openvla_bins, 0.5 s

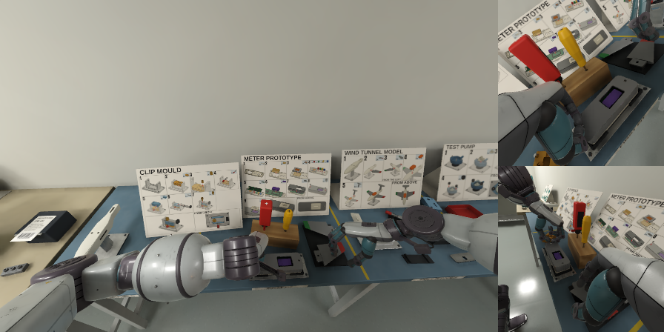R 329 314 578, -29 91 31, -73 -42 54, 34, tips 21 31 153, 30 85 154, 6 86 154. L 31 344 598, -1 85 53, -26 51 -82, 0, tips 23 -46 133, 27 -68 136, 9 -55 83. Base. Camera 688, 0 -79 -61

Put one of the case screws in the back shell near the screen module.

128 128 128 128 128 128 73 128 128 128 128 128 128 128 128 128 128 128 128 128 128 128 14 128 133 128 127 122 128 128 129 134 128 128 128
